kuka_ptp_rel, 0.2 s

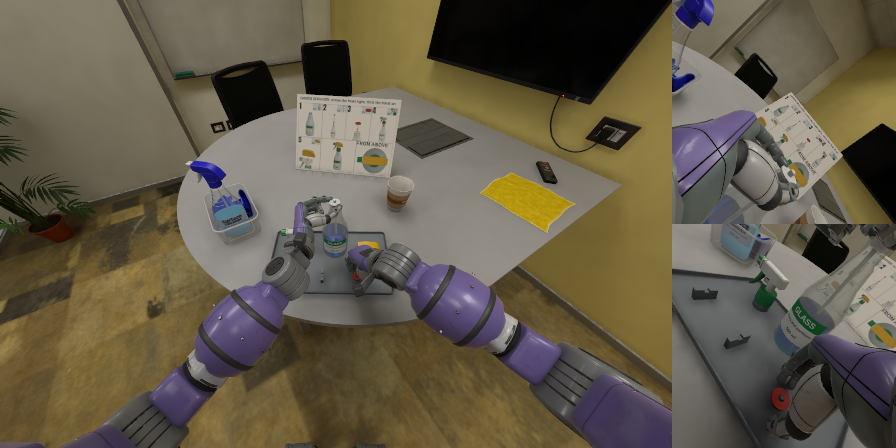R joints 47 30 -52 103 19 -61 31, 470 -61 22, 0 0 -100, 91 41 0, 41, tips 15 19 124, 23 75 125, 6 75 125, -10 40 66. L joints 33 16 -35 103 -40 -28 145, 569 8 206, 63 -77 -8, -78 -63 -1, 11, tips 15 -29 124, 15 -64 125, 6 -45 63, -10 -42 56. Torso joints 456. Base. Head 0 48. Camera 154 0 590, 67 0 -74, 0 -100 0

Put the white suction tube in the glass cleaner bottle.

R: PTP_REL {A1 0.05, A2 -0.07, A3 -0.02, A4 -0.10, A5 0.00, A6 0.00, A7 -0.02}
R: GRIP(41.4)
L: PTP_REL {A1 -0.19, A2 -0.13, A3 0.14, A4 -0.15, A5 -0.27, A6 0.26, A7 0.10}
L: GRIP(0.0)
